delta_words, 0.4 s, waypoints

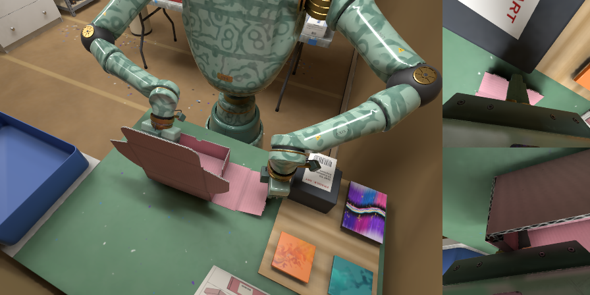R -196 633 405, -20 86 -47, 93 1 -38, 9. L 154 628 291, 1 100 -2, -13 -2 -99, 0. Base. Camera 1474, 1 81 58, 100 -1 0

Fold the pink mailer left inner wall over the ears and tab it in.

R left 1 down 13 near 2 tipnear 1 tipleft 2 close 2 L left 24 up 28 away 8 tipaway 1 tipleft 1 B500500500
